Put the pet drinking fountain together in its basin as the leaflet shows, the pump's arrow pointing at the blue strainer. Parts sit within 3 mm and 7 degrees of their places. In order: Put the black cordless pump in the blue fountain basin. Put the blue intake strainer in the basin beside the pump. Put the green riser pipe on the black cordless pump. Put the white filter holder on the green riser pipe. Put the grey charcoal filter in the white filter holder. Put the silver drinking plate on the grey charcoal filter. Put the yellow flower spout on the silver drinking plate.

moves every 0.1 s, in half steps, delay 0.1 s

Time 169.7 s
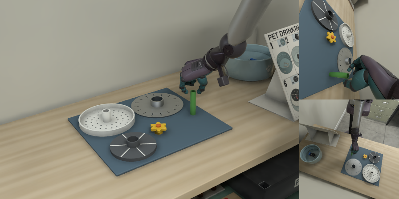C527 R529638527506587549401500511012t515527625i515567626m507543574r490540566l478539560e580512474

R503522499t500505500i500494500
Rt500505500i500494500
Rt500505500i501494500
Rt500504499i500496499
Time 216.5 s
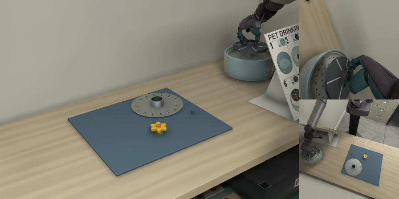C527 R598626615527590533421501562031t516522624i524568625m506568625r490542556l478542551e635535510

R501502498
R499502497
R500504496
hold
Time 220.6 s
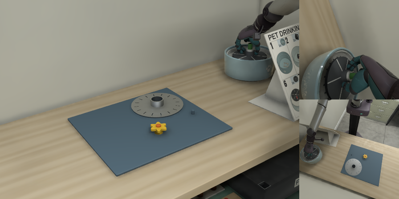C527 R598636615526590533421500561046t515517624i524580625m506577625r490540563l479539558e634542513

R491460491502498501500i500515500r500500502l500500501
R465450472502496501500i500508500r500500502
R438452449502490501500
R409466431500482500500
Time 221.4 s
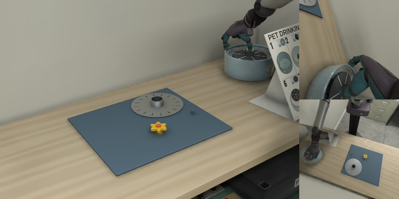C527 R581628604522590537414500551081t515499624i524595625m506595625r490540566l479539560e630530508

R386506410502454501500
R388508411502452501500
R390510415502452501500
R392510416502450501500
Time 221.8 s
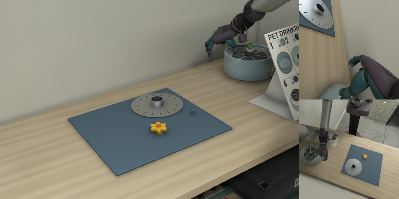C527 R561630589512590543404500526081t515499624i524595625m506595625r490540566l479539560e630531509

R394510417502450501500
R394508417502450501500
R393508418502452501500
R391508418502452501500
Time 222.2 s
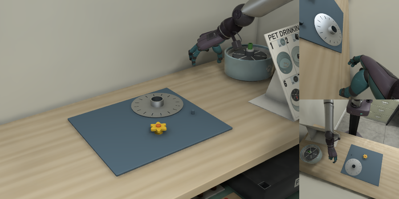C527 R544632577500589545400500500081t515499624i524595625m506595625r490540566l479539560e630537511

R390510415502452501500
R388510414504452502500
R387512413504454502500
R387514413501458503500
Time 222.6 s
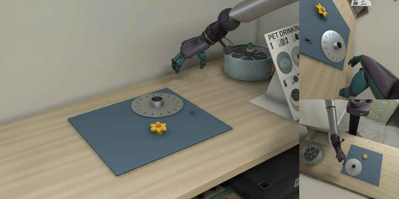C527 R526633564489589545403500475081t515499624i524595625m506595625r490540566l479539560e625545513

R387518413501462503500
R389524417501470503500
R397530423502478501500
R421540439500486500500
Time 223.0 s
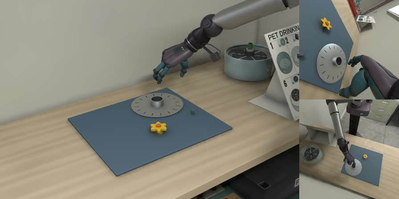C527 R510636553480588543409500458081t515499624i524595625m506595625r490540566l479539560e618551514

R448544457
R476536477
hold
hold
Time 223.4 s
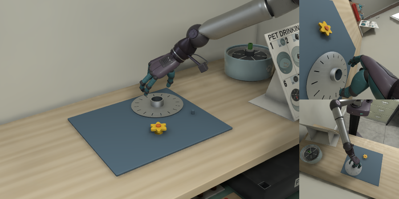C527 R499643545478588541412500452081t515499624i524595625m506595625r490540566l479539560e608557513

R501502498
hold
hold
R501498498
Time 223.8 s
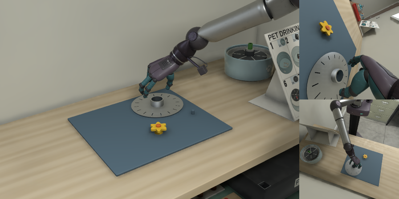C527 R499643545477588541412500452081t515499624i524595625m506595625r490540566l479539560e608557513

hold
hold
R503498499
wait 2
R504512502t500507500i500495500m500495500
R504526502502500501500
R504540502i500495500m500495500
R503546499t500506500i500495500m500495500
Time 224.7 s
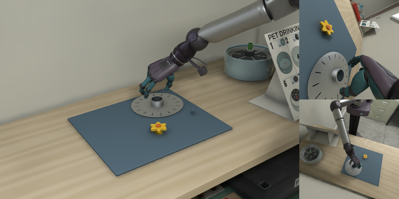C527 R499645546477588542412500452072t515504624i524591625m506591625r490540566l479539560e608558513

R503542499t500506500i500495500m500495500
R503536499i500495500m500495500
R503522499t500505500i500495500m500495500
Rt500504500i500495500m500495500
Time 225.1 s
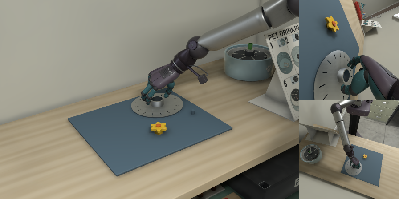C527 R499652546477588542412500452060t515510624i524585625m506585625r490540566l479539560e608563514

Rt500504500i500495500m500495500
Rt500504500i500495500m500495500
Rt500504500i500495500m500495500
Rt500504500i500495500m500495500
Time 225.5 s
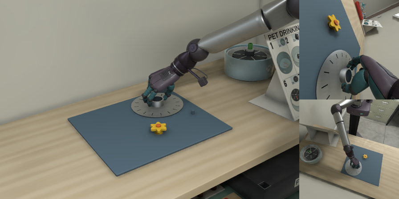C527 R499653546477588542412500452050t515514624i524579625m506579625r490540566l479539560e607564514

Rt500499500i500495500m500495500
Rt500499500i500499500m500499500
Rt500511499i500496500m500495499r500500499l500500499
Rt501524496i499492498m500492497r500500497l501500497
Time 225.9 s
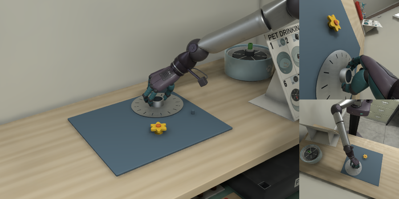C527 R499653546477588542412500452046t515514624i524575626m506575626r490540566l479539560e607564514

Rt502531493i499487497m500487496
Rt502528493r500500497
R501496498t502529492i498484497m500485495r500500497l501500497
R501478498
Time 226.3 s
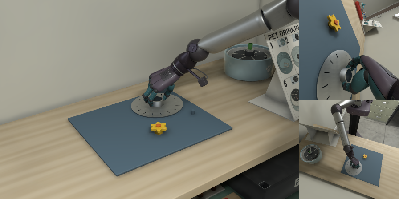C527 R499653546477588542412500452041t515518624i524575625m506575625r490540562l479539557e607564514

R503454499498502499500r500500497
R515424510498504499500r500500497l500500498
R534404521498508499500
R562404542500516500500
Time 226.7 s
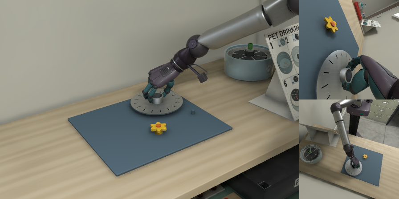C527 R500647546478588542412500453041t515518624i524575626m506575625r491540559l479539554e609557513

R586416560500524500500r499501499l500501499
R603432571500532500500
R612446580500536500500
R618454582500540500500r500501499l500501499
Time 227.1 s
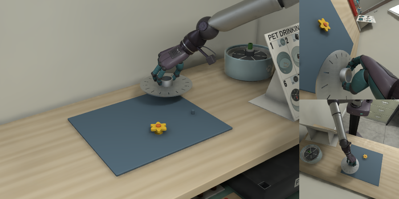C527 R513634555483588544406500465041t515518624i524575626m506575625r490540558l479540552e619544513

R619462585500542500500
R619464585501546498500
R619468585501548498500t503529492r500502499l500501499
R619466585501548498500
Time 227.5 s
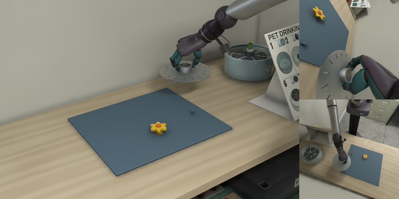C527 R531628568494588547401500487041t515518624i524575626m506575625r490541557l478541552e626534510

R620468586500548500500
R620466588500548500500
R622468587500548500500
R620466588500548500500
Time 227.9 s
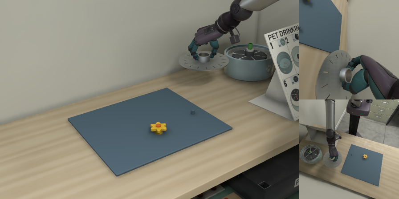C527 R550624582506588547401500512041t516518624i524575626m506575625r490543556l478542551e629527506

R620466588500546500500
R618468587501544498500
R620468586501542498500
R620470586501540498500
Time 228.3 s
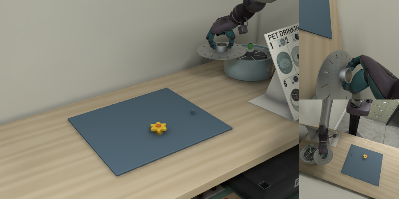C527 R569619595517588544407500536041t516518624i524575626m506575625r490543556l478542551e630523505

R620472586500536500500
R619480585502528501500
R612490580502520501500
R590510562503512499500
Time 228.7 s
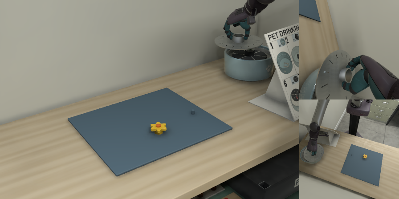C527 R588616608525588540415500552041t516518624i524575626m506575625r490543556l478542551e634526506

R564524542
R534526521
R516516508500502500500
hold
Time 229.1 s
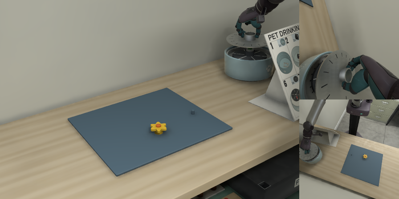C527 R598619615527588539417500556041t516518624i524575626m506575625r490543556l478542551e637531508

hold
hold
R501504498t501529492i499485497m499485496
R500510496497498501500
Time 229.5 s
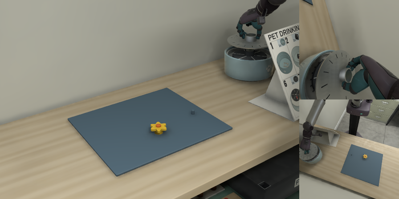C527 R598620615527588539417500556041t516518624i524575626m506575625r490543556l478542551e637532509

R500522496
R502530496
R502536496497500501500
R502538496
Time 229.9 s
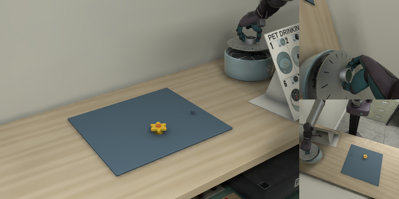C527 R598624615526589538417501556041t515518624i524574626m506575625r490543556l478542551e638535510

R500532496
R499522497
hold
hold
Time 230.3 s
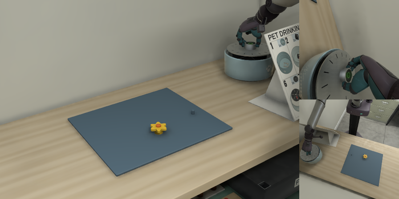C527 R598629615526589537417501556041t515518624i524574626m506575625r490543556l478542551e638538511

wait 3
R500500496503500499500
hold
R500502496504500500500
hold
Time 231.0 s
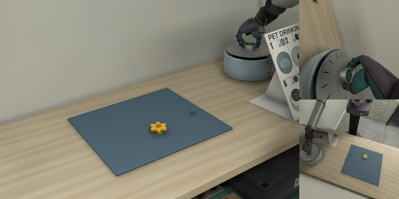C527 R598629615526589538417501556041t515518624i524574626m506575625r490543556l478542551e638538511

R500502496
hold
R499502497
R499502497
